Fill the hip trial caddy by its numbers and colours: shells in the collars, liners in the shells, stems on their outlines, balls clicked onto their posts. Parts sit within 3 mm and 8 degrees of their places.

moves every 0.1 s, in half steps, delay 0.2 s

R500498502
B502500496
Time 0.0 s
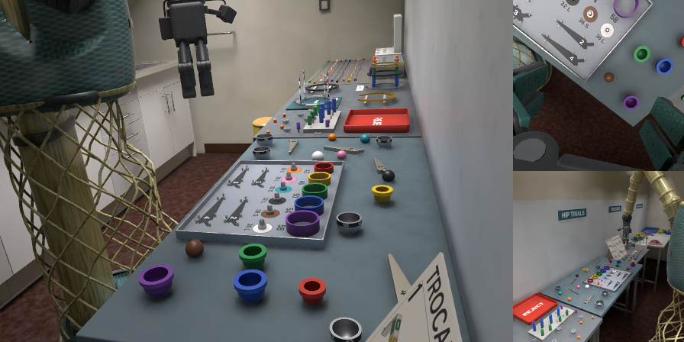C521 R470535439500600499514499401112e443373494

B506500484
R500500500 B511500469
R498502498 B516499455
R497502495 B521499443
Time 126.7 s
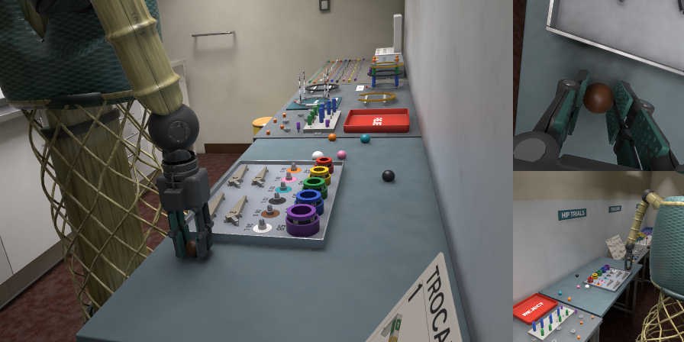C521 R460605425500600500596500474032e428431421

R531440531
R553442553e517460528
R572460567e546472538
R581480573e563490541
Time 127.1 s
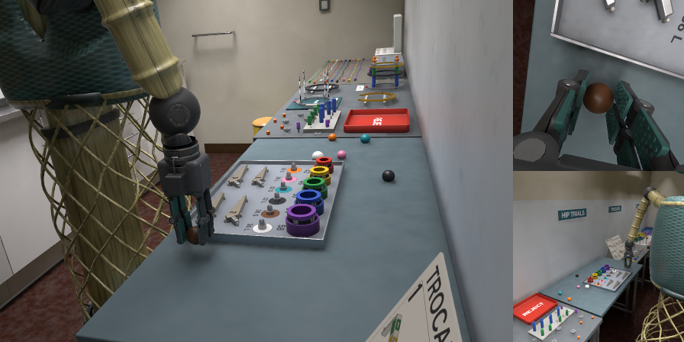C521 R464595429500600500596500474032e427422425

R583494576e571502543
R581500575e571506545
R579502575e567510544
R574504570e559514540
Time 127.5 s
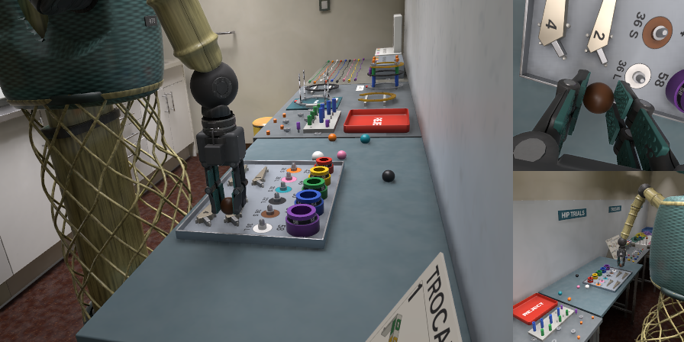C521 R482591444499600500596501474032e443421435

R557508554e547514532
R538512534e534514523
R517508518e516510509
hold
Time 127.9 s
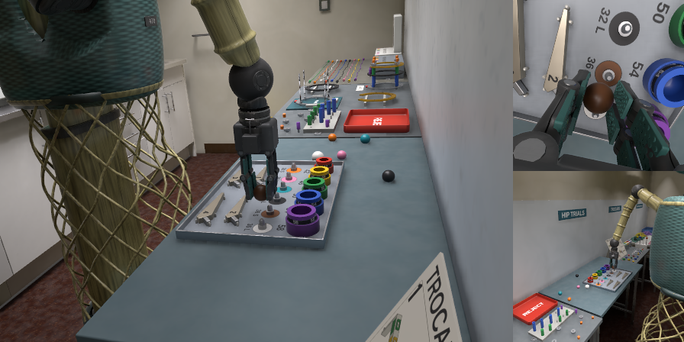C521 R495593456499600500596501474032e452423441

R500498500
hold
R502502500
R502514500
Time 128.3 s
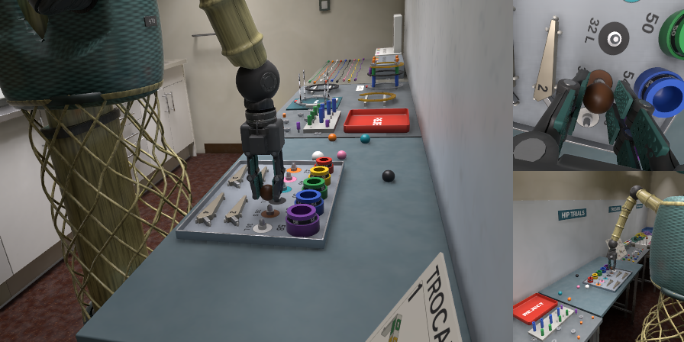C521 R497594459500600500596500474032e454425442

R500528500
R500530500
R500526500
R500520500
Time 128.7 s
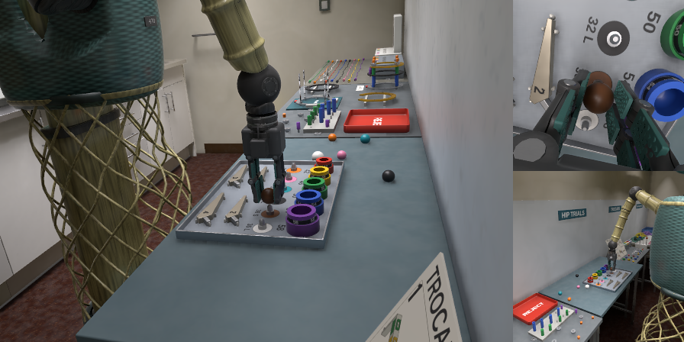C521 R497597458500600500597500474032e456427443

R500518500
R500522500
R500528500
R500530498
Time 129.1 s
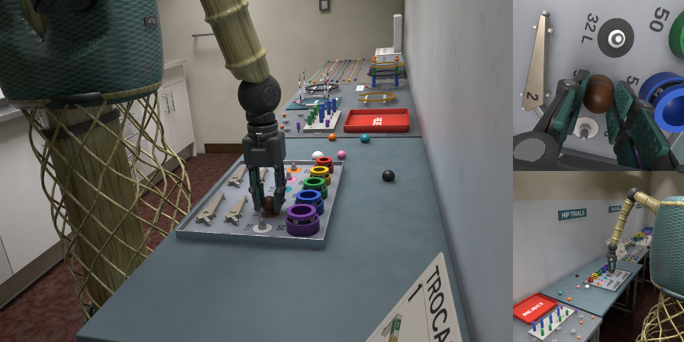C521 R497601459500600500596500474032e459430444

hold
hold
R500520500500500500500
hold
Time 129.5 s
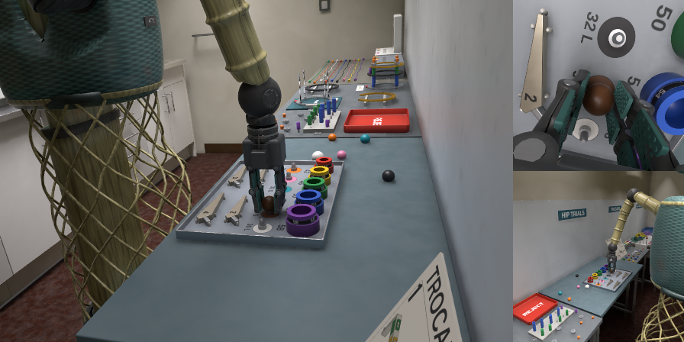C521 R497602458500600500596500474032e460431444

hold
R500508500
R500498500
R500496500
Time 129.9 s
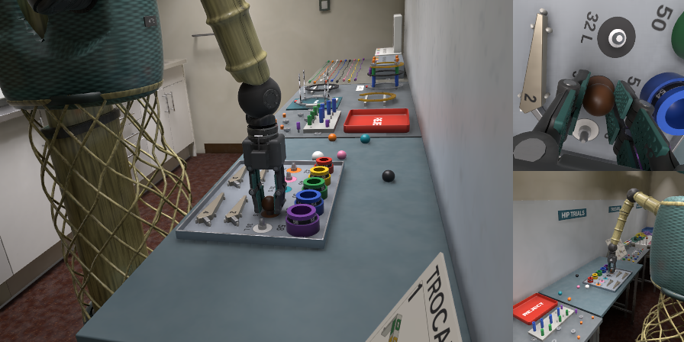C521 R497602458500600500596500473032e460431445

hold
hold
R502494500500500500520
hold
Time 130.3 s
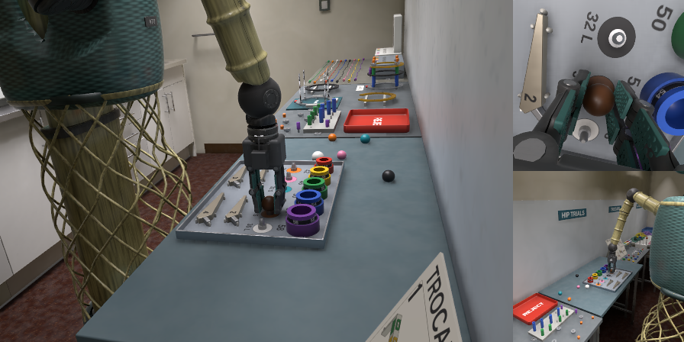C521 R497602458500600500596500474032e460430445

hold
R498500502
R498488502e486494489
R500466502e474478487
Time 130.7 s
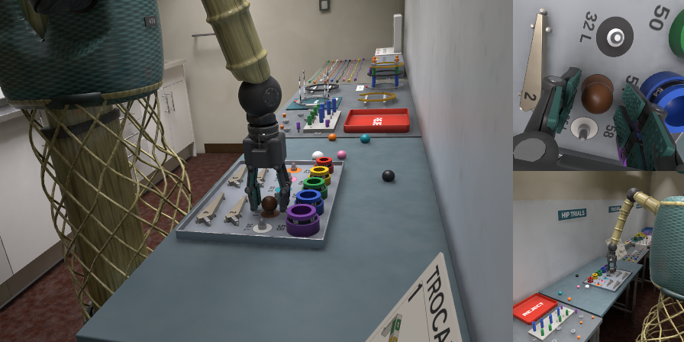C521 R498601458500600500596500474052e460430445

R504438503
R509414506
R533418519
R566448536
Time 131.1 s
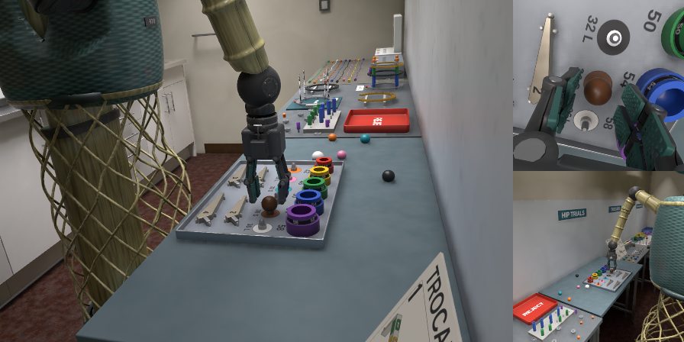C521 R498592458500600500596500473052e452421442

R591478545
R602496551e544530523
R600500552
R598498550
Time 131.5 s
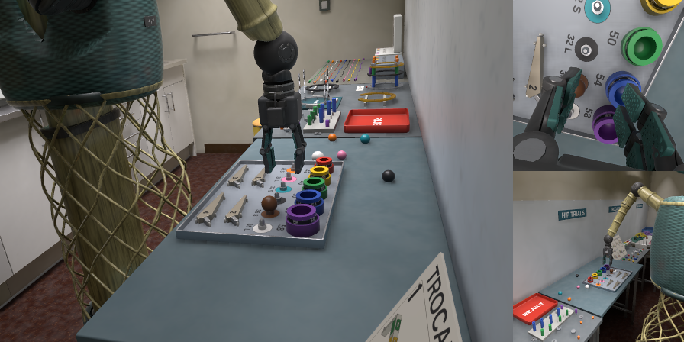C521 R510582465500600500596500474052e454420445

R598498550
R600502550
R600502550
R598500550e548542538
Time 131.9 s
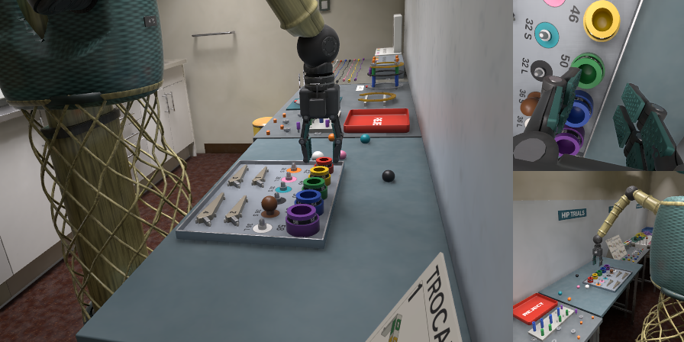C521 R534582477499600500596501473052e467429454

R596502550e548548538
R597508548
R595522547
R585538543
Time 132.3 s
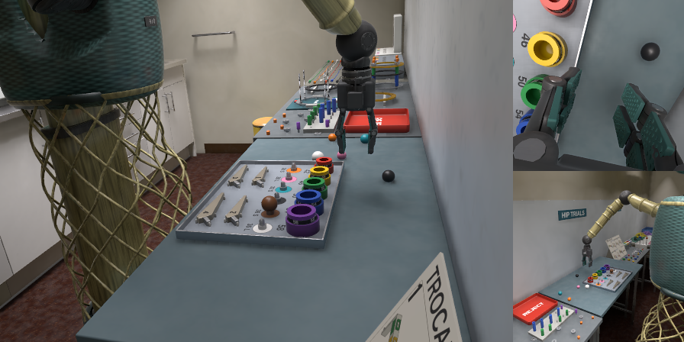C521 R553582486499600500596501473052e475437460

R563546531
R535544517
R513532505
R502516500
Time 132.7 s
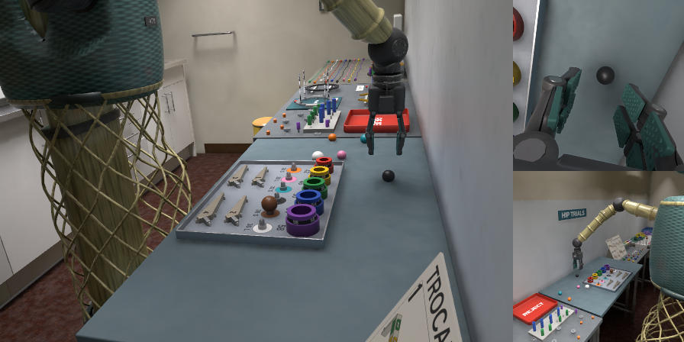C521 R571589495499600500596501474052e486450470

hold
hold
hold
hold
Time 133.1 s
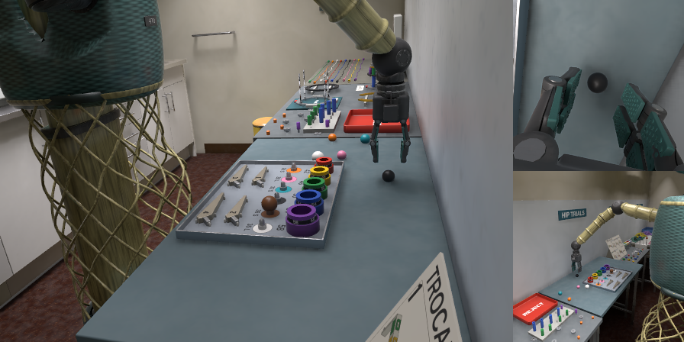C521 R573593496500600500596500474052e487454472

hold
R498498500
hold
hold
hold
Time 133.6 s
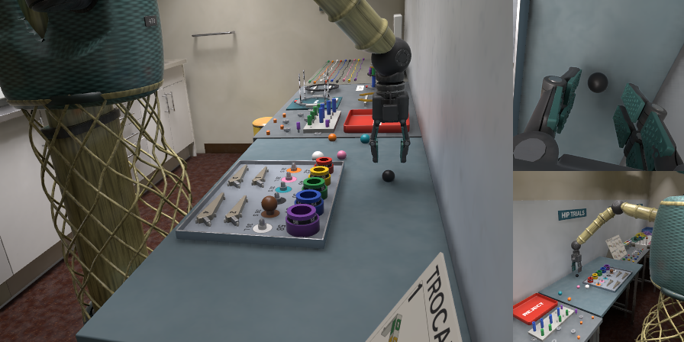C521 R573593496500600500596500474052e487454472

R500516500
R498532500
R498546502
R500548500
R500542502e504536501
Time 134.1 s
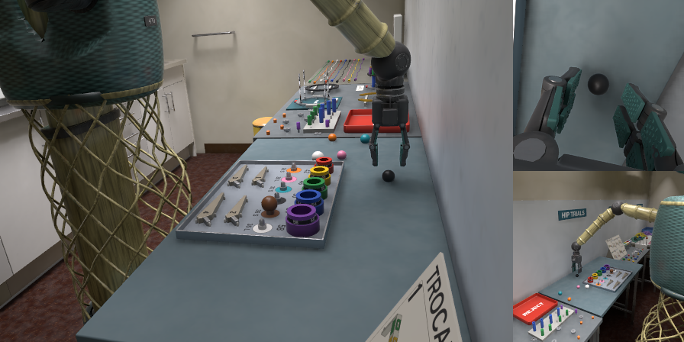C521 R573597495500600500596500474052e488457472

R500526500
R498512500
R500502500
hold
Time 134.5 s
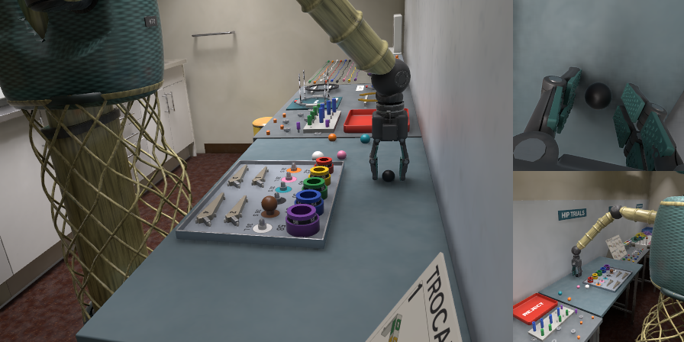C521 R573605496500600500596500474052e489464473

hold
R500498500500500500460
R500498500500500500460
R500500500500500500460
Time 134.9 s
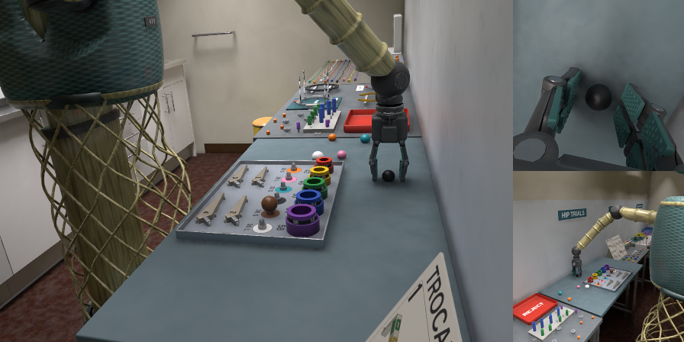C521 R573606495500600500596500474052e489464473

R500500502500500500460
hold
R500500500
R500496500
R498478500
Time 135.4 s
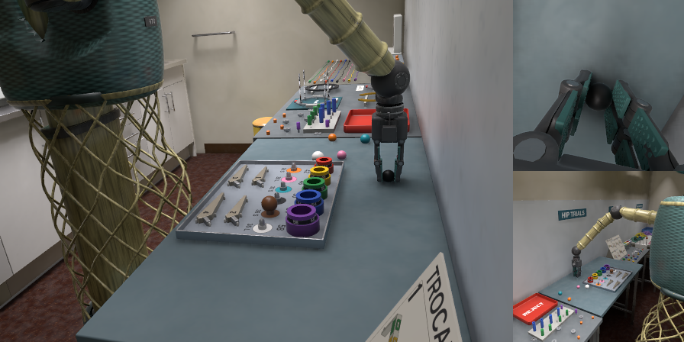C521 R573606496500600500596500474028e489464473

R494458499
R475438493
R452430486
R429442480
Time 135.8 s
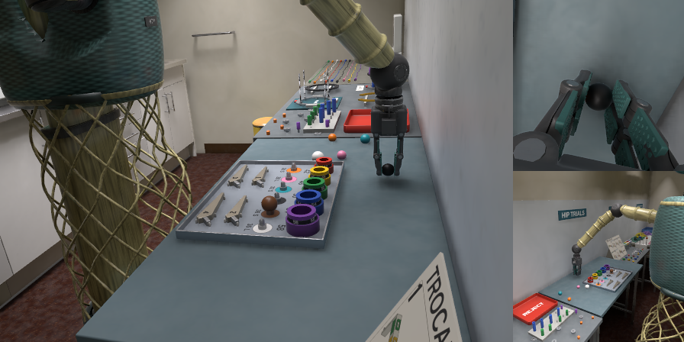C521 R572600495500600500596500474028e488460472

R412466472e458432457
R406484471e458446457
R402494470e460450464
R400498472e463456468
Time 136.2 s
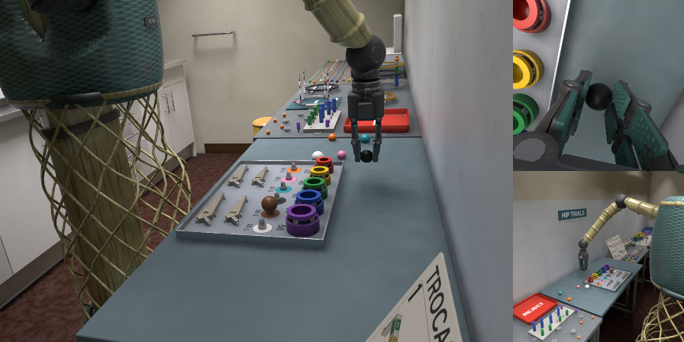C521 R556589490501600500596499473028e481443465

R400498470
R400500470
R402500470
R402502470
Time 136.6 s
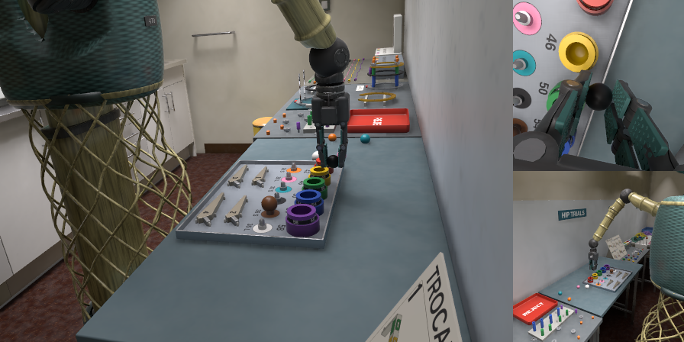C521 R531589483501600500596499473028e471430457

R404506471
R407510474e481476492
R417514475
R440522482
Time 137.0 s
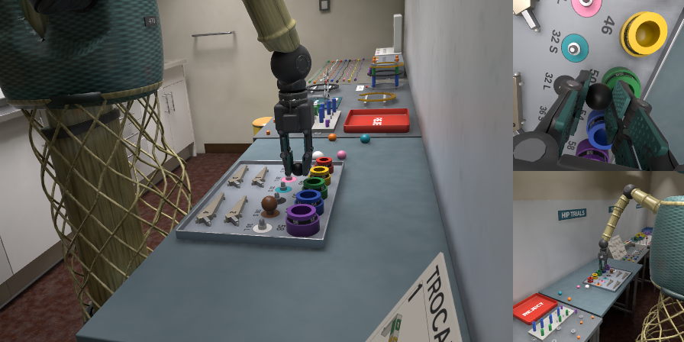C521 R511590477501600500596499474028e466422456

R465524491
R486516497
hold
hold
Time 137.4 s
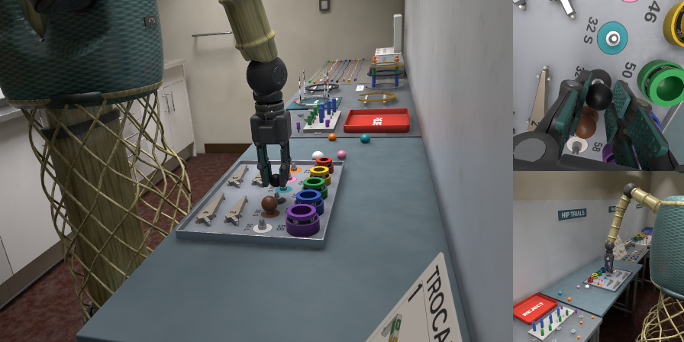C521 R502594474500600500596500474028e467422457

hold
hold
hold
R502500502
